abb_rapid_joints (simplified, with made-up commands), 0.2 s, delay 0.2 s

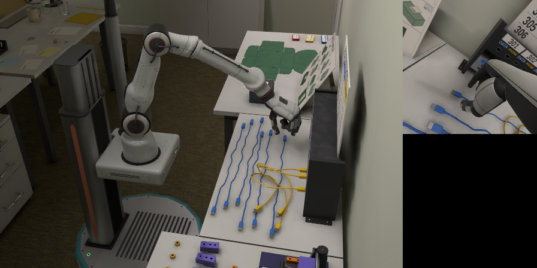R joints -17 12 110 -28 25 29, 660 173 58, 2 5 -100, 100 0 2, 27, tips 21 33 177, 22 100 178, 9 62 105, -14 57 93, -31 55 84. Torso joints 354. Base. Camera 720 -1508 1144, -21 81 -55, 97 23 -3
MoveAbsJ [-16.7,12.3,110.0,-28.3,24.9,29.0], v10, fine, tool0;
g_MoveTo 27.0;
Set_thumb [21.3,32.6,176.5];
Set_index [21.8,99.9,178.0];
Set_middle [8.9,62.0,105.4];
Set_ring [-13.8,57.1,93.5];
Set_little [-30.6,55.2,84.5];
Set_torso [353.9];
Set_base [0.0,0.0,0.0];

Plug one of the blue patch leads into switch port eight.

MoveAbsJ [-16.6,12.4,110.3,-28.2,24.1,29.4], v10, fine, tool0;
g_MoveTo 26.3;
Set_thumb [21.4,34.2,176.5];
Set_index [21.1,99.4,177.9];
Set_middle [8.8,62.3,105.4];
Set_ring [-13.8,57.0,93.5];
Set_little [-30.3,55.2,84.5];
